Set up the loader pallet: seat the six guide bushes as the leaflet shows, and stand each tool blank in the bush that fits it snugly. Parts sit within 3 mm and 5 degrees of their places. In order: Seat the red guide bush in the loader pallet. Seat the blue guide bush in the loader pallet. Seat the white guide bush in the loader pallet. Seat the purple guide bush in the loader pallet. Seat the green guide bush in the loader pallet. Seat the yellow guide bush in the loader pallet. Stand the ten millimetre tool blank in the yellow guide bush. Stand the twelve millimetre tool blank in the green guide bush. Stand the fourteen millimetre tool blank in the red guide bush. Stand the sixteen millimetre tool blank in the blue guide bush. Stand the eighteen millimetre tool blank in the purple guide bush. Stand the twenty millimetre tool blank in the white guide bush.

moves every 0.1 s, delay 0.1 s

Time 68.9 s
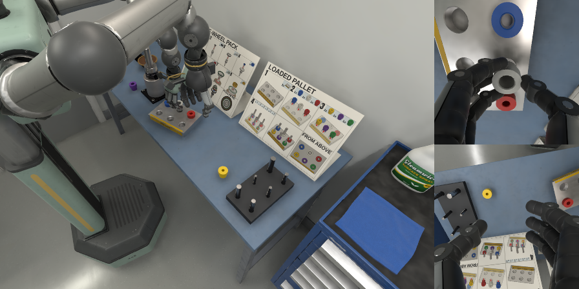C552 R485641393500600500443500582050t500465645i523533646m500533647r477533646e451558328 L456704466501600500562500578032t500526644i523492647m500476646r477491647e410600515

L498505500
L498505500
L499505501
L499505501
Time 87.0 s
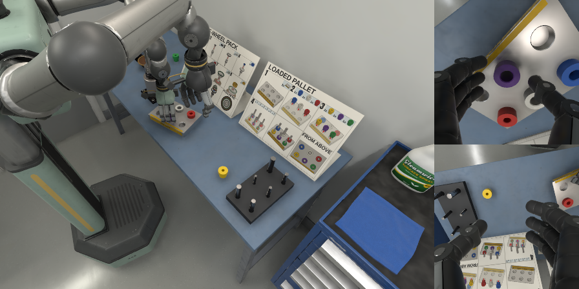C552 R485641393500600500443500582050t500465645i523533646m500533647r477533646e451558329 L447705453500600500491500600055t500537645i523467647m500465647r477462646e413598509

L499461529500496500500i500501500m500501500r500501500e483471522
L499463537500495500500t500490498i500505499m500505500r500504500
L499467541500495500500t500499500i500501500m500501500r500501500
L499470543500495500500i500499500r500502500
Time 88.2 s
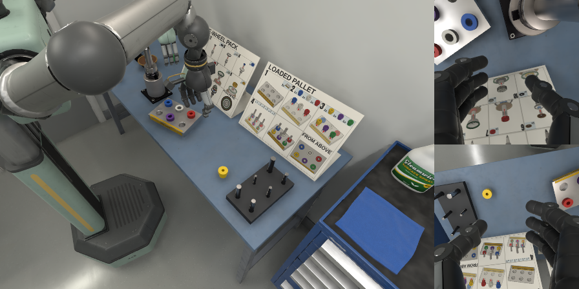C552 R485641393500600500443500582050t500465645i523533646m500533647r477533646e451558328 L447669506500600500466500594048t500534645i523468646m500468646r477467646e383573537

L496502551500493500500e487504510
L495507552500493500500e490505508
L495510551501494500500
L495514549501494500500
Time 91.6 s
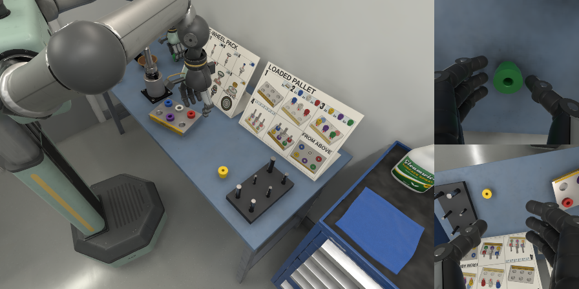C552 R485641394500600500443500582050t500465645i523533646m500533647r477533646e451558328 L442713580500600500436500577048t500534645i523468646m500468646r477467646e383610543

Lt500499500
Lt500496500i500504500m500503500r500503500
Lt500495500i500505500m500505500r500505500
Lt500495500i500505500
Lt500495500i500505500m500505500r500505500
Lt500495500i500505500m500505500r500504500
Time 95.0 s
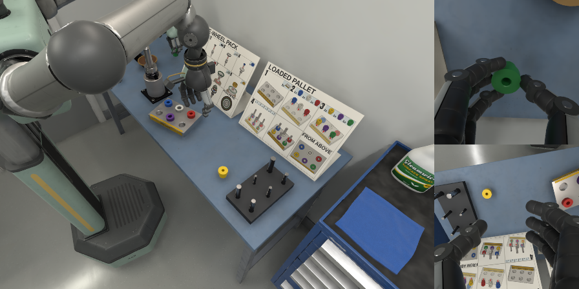C552 R485641394500600500443501582050t500465645i523533646m500533647r477533646e451558328 L443699572501600500439500579032t500525644i523490646m500475647r477491647e378600547

L511479450500504501500e505486496
L512485450499504501500e512488492
L513489449499504500500t500487496
L513492448500505500500t500488496e518492488
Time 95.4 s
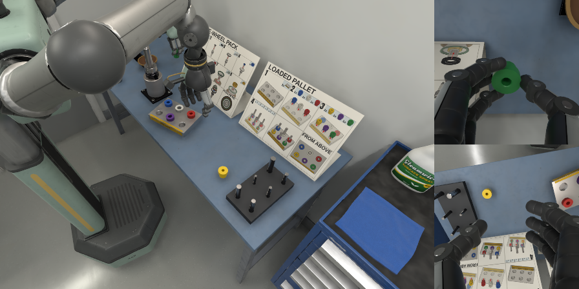C552 R485641393500600500443500582050t500465645i523533646m500533647r477533646e451558328 L448690551500600501443500582032t500525644i523490646m500475646r477491647e378594546

L513493448500505500500e522488484
L512495448499505500500e522494484
L512496447499505500500e523499483
L510497447500505500500e524499481
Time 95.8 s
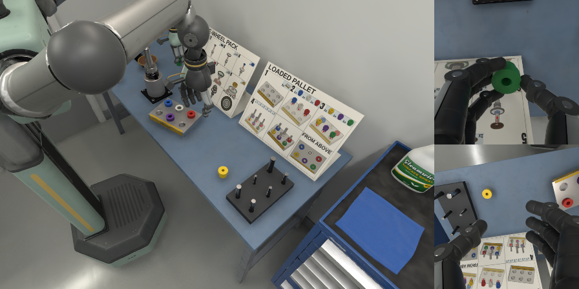C552 R485641393500600500443500582050t500465645i523533646m500533647r477533646e451558328 L454687528500600501450500586032t500525644i523490646m500475646r477491647e385590541

L509497446500505500500e523498480
L508497447499505500500e524495477
L507497446499505500500e524491474
L504498447500505500500e523496474
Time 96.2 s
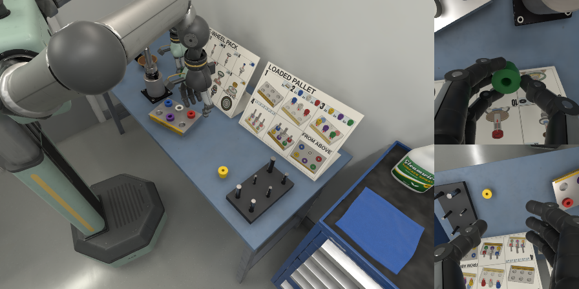C552 R485641393500600500443500582050t500465645i523533646m500533647r477533646e451558328 L459686504500600500456500590032t500525644i523490646m500475646r477491647e395588532

L503499447500505500500e522500474
L502499447499504500500e521503474
L500501446499504500500e521502471
L499504448500504499500e520505470
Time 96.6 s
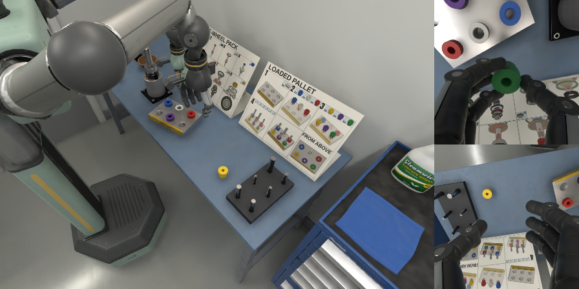C552 R485641393500600500443500582050t500465645i523533646m500533647r477533646e451558328 L460686480500600500463500593032t500525644i523490646m500475646r477491647e405587520

L499506446500505499500e520508468
L498511449499504500500e519511467
L499516450499504500500
L499523459500503500500
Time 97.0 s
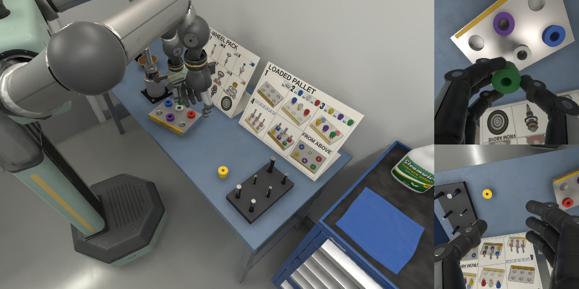C552 R485641393500600500443500582050t500465645i523533646m500533647r477533646e451558328 L460689457500600500469500595032t500525644i523490646m500475646r477491647e413590506

L499526470500502499500
L499524482499502499500t500487496m500507498
L499519492
L499511499t500485495i500508497m500508498
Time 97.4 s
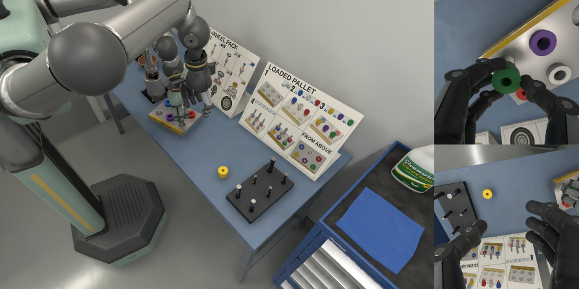C552 R485641393500600500443500582050t500465645i523533646m500533647r477533646e451558329 L460700442500600500473500596032t500525644i523490646m500475646r477491647e418598495

L498503500t500488497i500506498m500507498r500506498
hold
Lt500488496
L499499501
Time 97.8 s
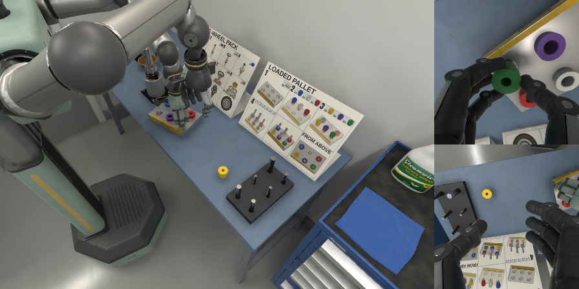C552 R485641393500600500443500582050t500465645i523533646m500533647r477533646e451558329 L460703442500600500473500596032t500525645i523490646m500475646r477491647e419600494

hold
L499499501501500500500
L499499502
L499499502
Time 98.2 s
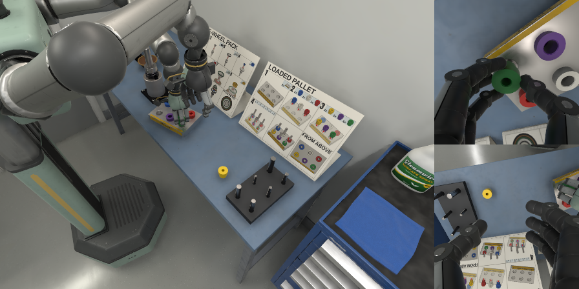C552 R485641393500600500443500582050t500465645i523533646m500533647r477533646e451558329 L460703442500600500473500596032t500525645i523490646m500475646r477491647e419600494

L498499502
hold
hold
hold
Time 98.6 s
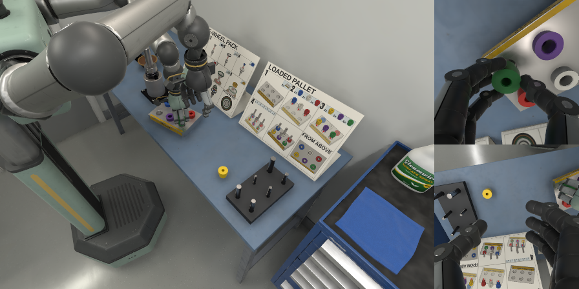C552 R485641393500600500443500582050t500465645i523533646m500533647r477533646e451558329 L460703442500600501473500596032t500525645i523490646m500475646r477491647e419600494

L499501501
L500504501
L499505501
L498505501
L498504501
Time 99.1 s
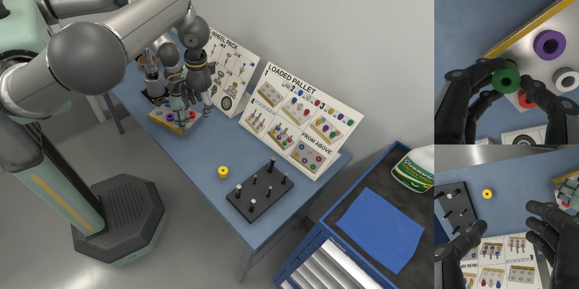C552 R485641393500600500443500582050t500465645i523533646m500533647r477533646e451558329 L461705443500600501473500596032t500525645i523490646m500475646r477491647e419601494

L499504500
L499505500
L499505501
L499505501
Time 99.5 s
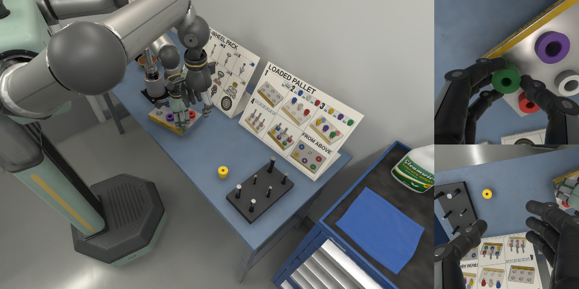C552 R485641393500600500443500582050t500465645i523533646m500533647r477533646e451558329 L461708443500600501473499596032t500525645i523490646m500475646r477491647e419603494

L499504500
L498504500
L498504500
hold
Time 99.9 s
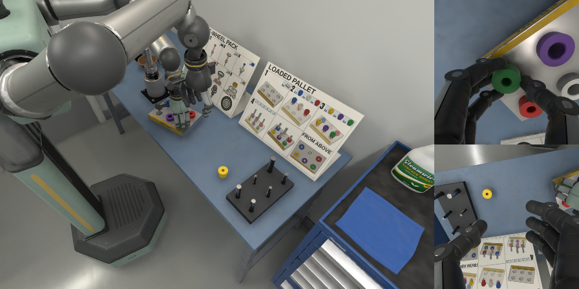C552 R485641393500600500443500582050t500465645i523533646m500533647r477533646e451558329 L461710443500600501473499596032t500525645i523490646m500475646r477491647e419604493

hold
R501506499 L499501501t500491498i500505498m500505499r500504499
R505515497 Lt500497500i500501500m500502500r500501500
R509525495 Lt500501500i500499500m500499500r500499500
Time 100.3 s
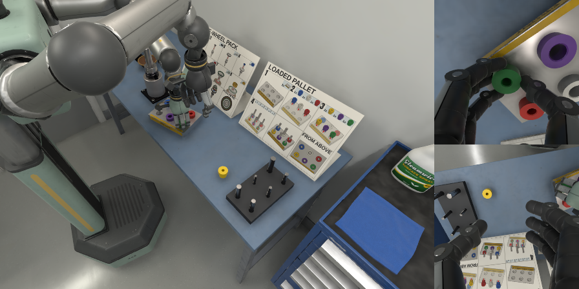C552 R485642393500600500443500582050t500465645i523533646m500533647r477533646e451559329 L461710443500600500473500596032t500525645i523491646m500476646r477491647e419605493

R512533493
R514540491e511518500 Li500499500m500499500r500499500
R514543491e511518502 Lt500501500i500498500m500499500r500498500
R514544491501500500500e513525501 Lt500503499i500496500m500496500r500495500
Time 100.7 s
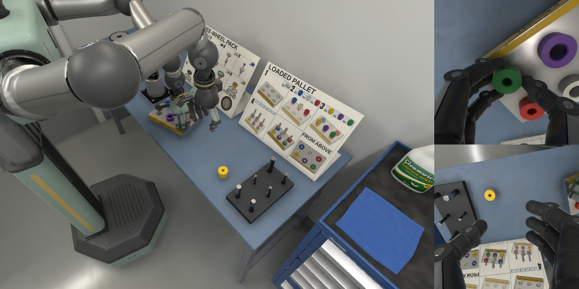C552 R491657390500600500443500582050t500465645i523533646m500533647r477533646e455565328 L461711443500600500473500596035t500527645i523490646m500474646r477491647e419605493

R515546491e514533499 L498500501t500508500i500489500m500492500r500488500
R515547490e514537500 Lt500511500i500481500m500487500r500481500
R513545491e512536500 L499498500i500477499m500485500r500477499
R511546492e511535503 L498491500t500505500i500477499m500487500r500476499
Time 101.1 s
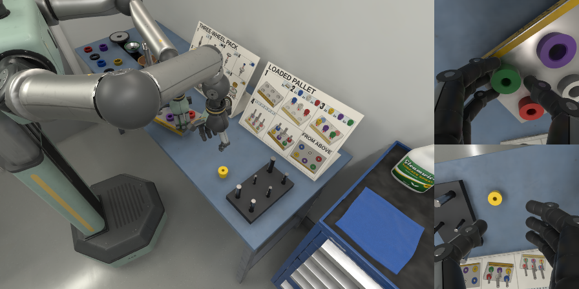C552 R498677386499600500443499582050t500465645i523533646m500533647r477533646e461578328 L461711443500600500473500596047t500533645i523480646m500468646r477481646e419605494

R510545494e509532504 L498482501500501500500t500501500i500491500m500496500r500489500
R507542495e508530506 L496470505500502500500t500499500i500501501m500503500r500500501
R504536497 L494460511500503500500t500498500i500505501m500506500r500505501
R502527499 L490455518500504500500t500497500i500505500m500506500e490469521
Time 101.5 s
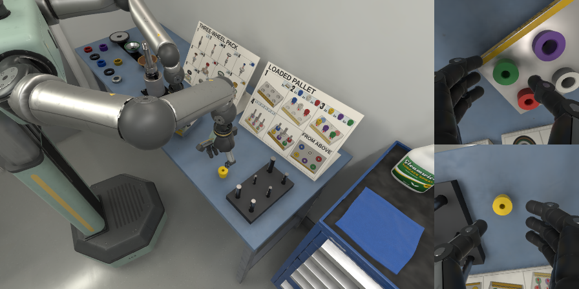C552 R503698382499600500443500582050t500465645i523533646m500533647r477533646e465592329 L460703443500600500475500597061t500538645i523463646m500459646r477463646e418600496

R500518499e503514504 L487456525500505500500t500497500m500505500e486468525
R499509500e502510502 L485457530500505500500i500501500e482467527
Re501505502 L484459532500506501500m500503500r500501500e478462526
L483461533499506501500e476463523
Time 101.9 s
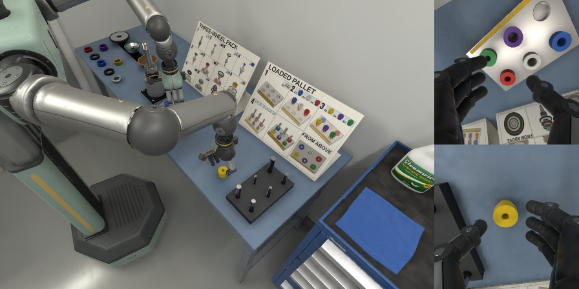C552 R504707382500600500443500582050t500465645i523533646m500533647r477533646e466598330 L456684454501600500481500598052t500535645i523467646m500465646r477467647e412585507

L483462534500507501500
L482464535500507501500
L482464537500507500500e468472523
L481467538500507500500e466469518
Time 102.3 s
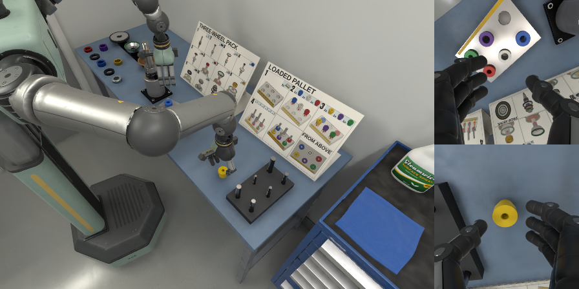C552 R504707382500600500443500582050t500465645i523533646m500533647r477533646e466598330 L448667468500600500492500600050t500534645i523467646m500467646r477467647e400571519

L481467537500507501500e466475517
L480467539500507501500e464482519
L480471540500506501500e465485517
L479473542500506500500e462480512
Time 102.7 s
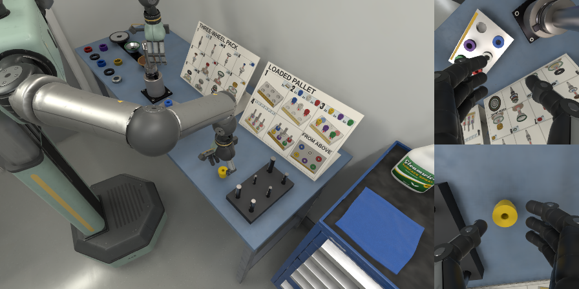C552 R504707382500600500443500582050t500465645i523533646m500533647r477533646e466598330 L441653485500600500503500600050t500534645i523467646m500467646r477467647e383560529

L478476542500507500500e462482510
L477480543500507500500e464491512
L477486544500506500500
L476492547501505501500
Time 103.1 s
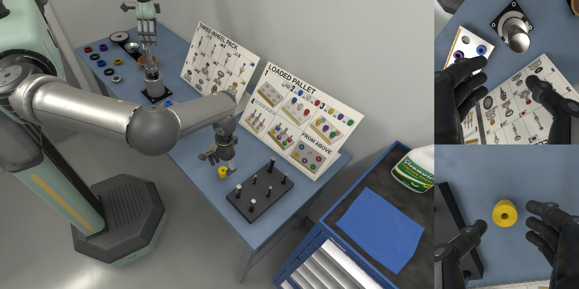C552 R504707382500600500443500582050t500465645i523533646m500533647r477533646e466598330 L432642504501600499513501599050t500534645i523467646m500467646r477467647e365553535

L475496547501505501500
L478500541500504500500
L481502535500503500500e480506508
L486502525501502500500
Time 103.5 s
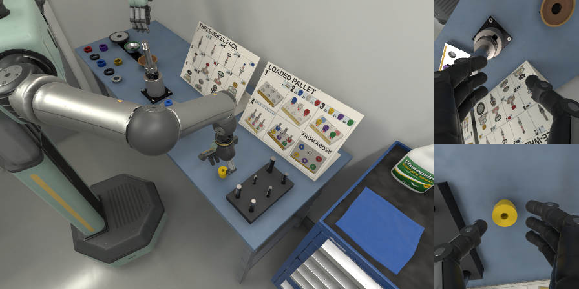C552 R504707382500600500443500582050t500465645i523533646m500533647r477533646e466598330 L422641524500600499520501598050t500534645i523467646m500467646r477467647e350556543

L491501515
L495500507
hold
hold
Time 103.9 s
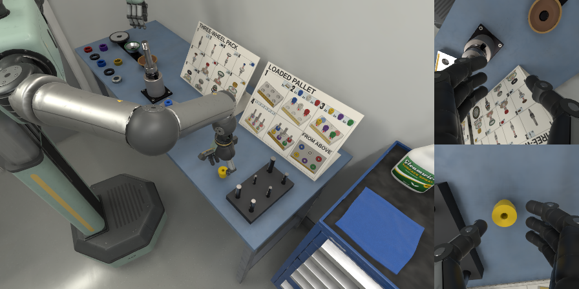C552 R504707382500600500443500582050t500465645i523533646m500533647r477533646e466598330 L418641532500600499522501597050t500534645i523467646m500467646r477467647e345558544

L499500499500501500500
hold
hold
L499499500
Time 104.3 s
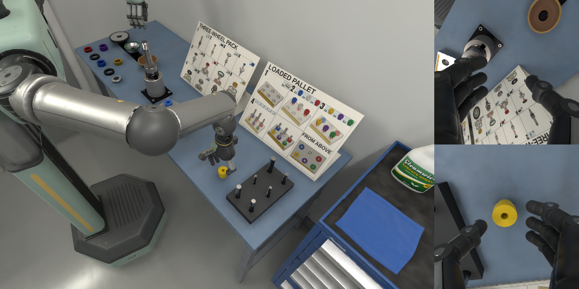C552 R504707382500600500443500582050t500465645i523533646m500533647r477533646e466598330 L418641532500600499523500597050t500534645i523467646m500467646r477467647e345558544

hold
R499503499
R500510498
R500514498
R500513499
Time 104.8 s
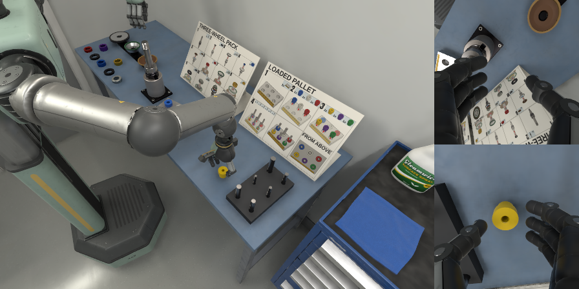C552 R504710381500600500443500582050t500465645i523533646m500533647r477533646e466599330 L418641532500600499523500597050t500534645i523467646m500467646r477467647e345558544

R499508499
R499503500
hold
hold
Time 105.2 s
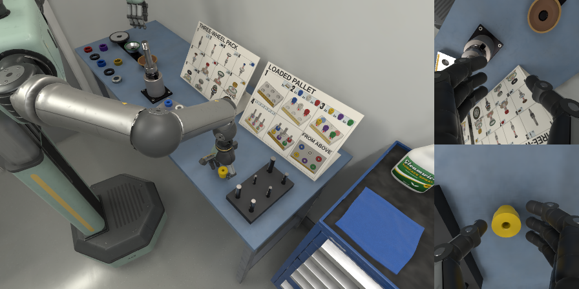C552 R505713381500600500443500582050t500465645i523533646m500533647r477533646e466601331 L418641532500600499523500597050t500534645i523467646m500467646r477467647e345558544

hold
Rt500503500i500497500m500497500r500497500
Rt500505500i500496500m500495500r500496500
Ri500496500m500495500r500496500
Rt500505500i500496500m500495500r500496500
Rt500505500i500496500m500495500r500496500
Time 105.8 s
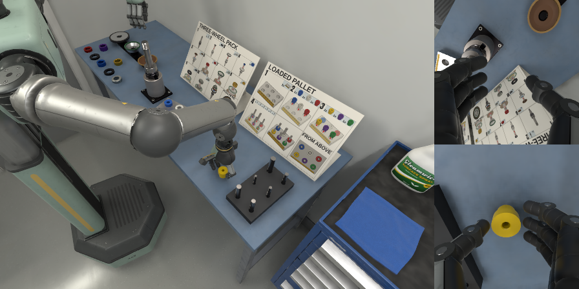C552 R505713381500600500443500582042t500469645i523529646m500528647r477529646e466601331 L418641532500600499523500597050t500534645i523467646m500467646r477467647e345558544

Rt500505500i500496500m500495500r500496500
Rt500505500i500496500m500495500r500496500
Rt500499500i500496501m500500499r500496501
Rt500499500i500496501m500500499r500496501
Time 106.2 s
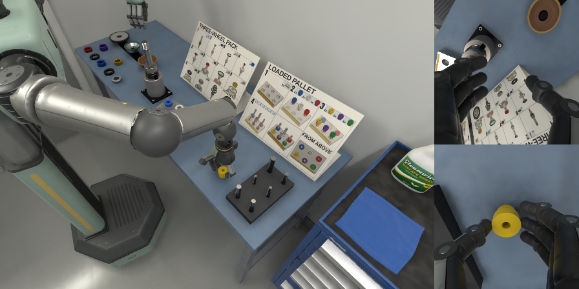C552 R505713381500600500443500582035t500473645i523524646m500525647r477525646e466601331 L418641532500600499523500597050t500534645i523467646m500467646r477467647e345558544

Ri500496500r500496500
Ri500494500r500494500
Ri500494500m500501501r500494500
Ri500495500r500495500
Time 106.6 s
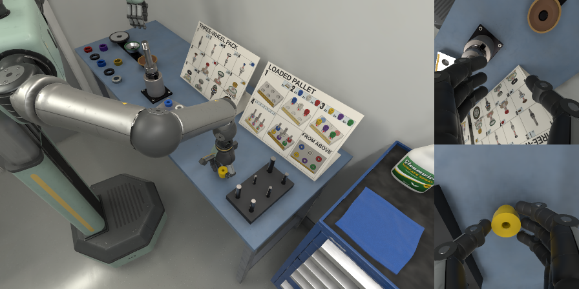C552 R505713381500600500443500582037t500471645i523519647m500526646r477519647e466601331 L418641532500600499523500597050t500534645i523467646m500467646r477467647e345558544

Ri500494500r500494500
Ri500494500r500494500
Ri500494500r500494500
Ri500494500r500494500
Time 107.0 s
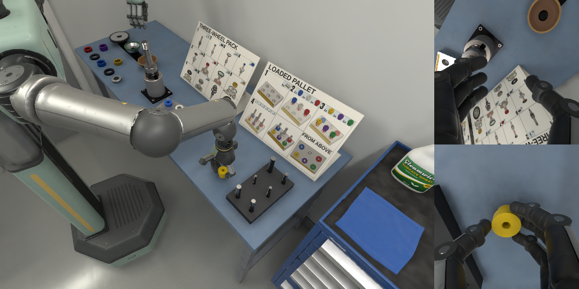C552 R505713381500600500443500582038t500471645i523512647m500527647r477513647e466601331 L418641532500600499523500597050t500534645i523467646m500467646r477467647e345558544

Ri500499500r500494500
Rr500494500
Rt500505499i500496498m500496499r500498499
Rt500513497i500492497m500493498r500496497
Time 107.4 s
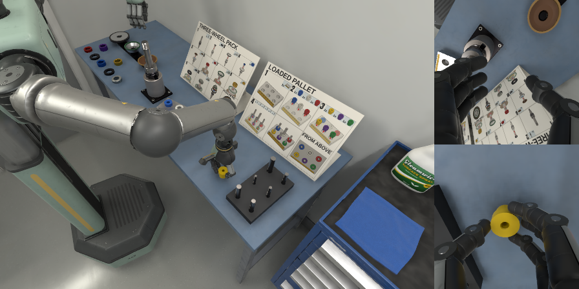C552 R505713381500600500443500582038t500471645i523511647m500527647r477508648e466601331 L418641532500600499523500597050t500534645i523467646m500467646r477467647e345558544

Rt500516496i500491497m500492498r500495497
R499495500t500514496r500495497
R498486500500499500500i500490497m500493499r500494498
R495476504500497500500t500513496
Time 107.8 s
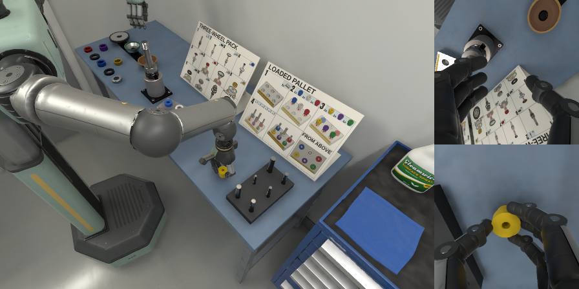C552 R505712381500600500443500582032t500474645i523509647m500524646r477507646e466601331 L418641532500600499523500597050t500534645i523467646m500467646r477467647e345558544

R489469511500494500500m500492498
R482467519500492500500i500491496
R475469527500490500500e502483509
R470475532499489500500t500515495i500490496r500493497e505484516
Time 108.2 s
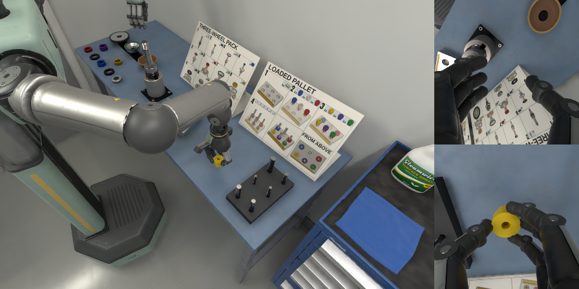C552 R499699388500600501435500576032t500474645i523509647m500524647r477507647e465596329 L418641532500600499523500597050t500534645i523467646m500467646r477467647e345558544

R467481534499489500500t500516495m500491498e506488519
R467486535500488501500i500490496
R465488537500486501500t500517494i500490495m500491497
R466491536500486500500t500513496i500492497m500493498r500495498
